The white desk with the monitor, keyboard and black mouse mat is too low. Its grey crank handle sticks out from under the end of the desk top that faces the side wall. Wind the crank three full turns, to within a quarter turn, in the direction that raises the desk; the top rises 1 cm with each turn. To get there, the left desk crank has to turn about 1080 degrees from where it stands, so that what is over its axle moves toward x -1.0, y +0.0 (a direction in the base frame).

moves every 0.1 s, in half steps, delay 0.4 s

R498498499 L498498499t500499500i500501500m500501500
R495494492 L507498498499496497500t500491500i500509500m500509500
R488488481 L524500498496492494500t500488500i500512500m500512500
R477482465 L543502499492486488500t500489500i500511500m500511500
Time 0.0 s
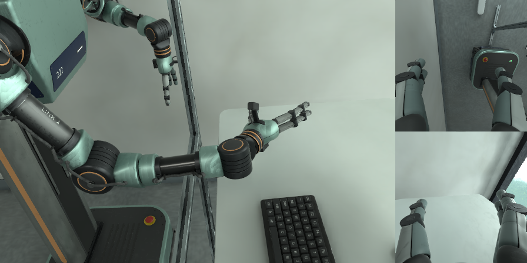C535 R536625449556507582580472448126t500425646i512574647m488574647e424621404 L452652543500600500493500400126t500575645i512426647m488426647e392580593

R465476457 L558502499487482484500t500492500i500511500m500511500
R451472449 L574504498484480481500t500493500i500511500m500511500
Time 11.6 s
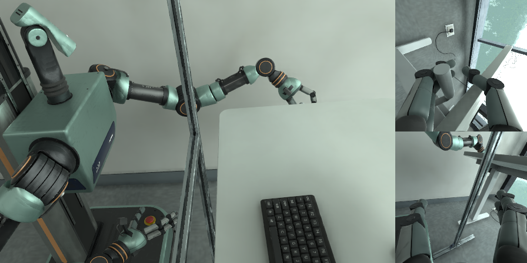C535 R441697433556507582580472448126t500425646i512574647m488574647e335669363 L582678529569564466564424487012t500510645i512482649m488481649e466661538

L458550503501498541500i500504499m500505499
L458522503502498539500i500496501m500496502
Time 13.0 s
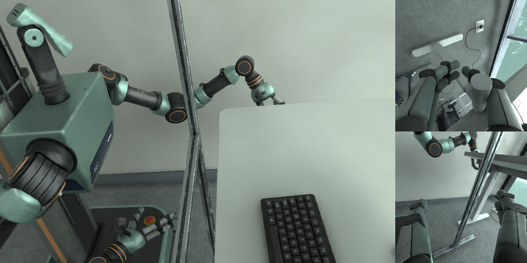C535 R441697432556507582580472448126t500425646i512574647m488574647e335669363 L550689531547582468580445476000t500507643i512491646m488490647e454673546

L583570495485482494500t500503502
L596534489487488495500t500505502
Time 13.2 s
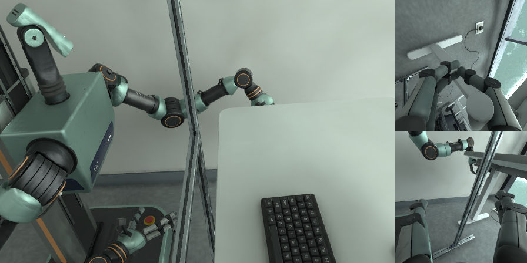C535 R441697432556507582580472448126t500425646i512574647m488574647e335670363 L552701531550580468579442480000t500500642i512490647m488490647e448679546

L595500487491494501500t500506502
L587462486493496502500t500507502
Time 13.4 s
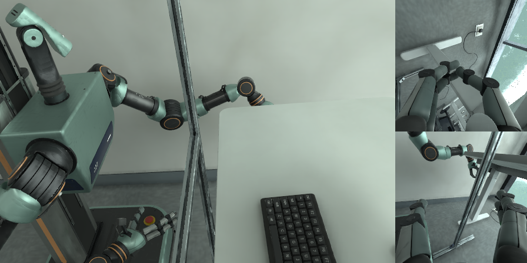C535 R441697433556507583580472448126t500425646i512574647m488574647e335670363 L556708531554578468579440487000t500499642i512490647m488490647e448680544

L573434487t500506502
L554424488500500504500t500505501
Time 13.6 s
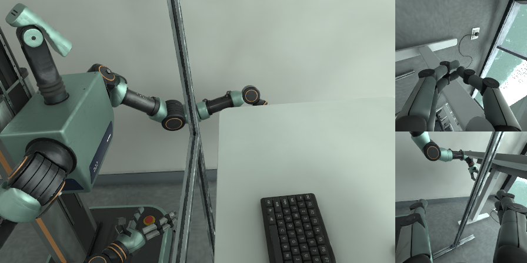C535 R441697433556507582580472448126t500425646i512574647m488574647e335670363 L564715531558575468578437496000t500501643i512490647m488490647e450679542

L539392493502502494500
L529362496504502489500
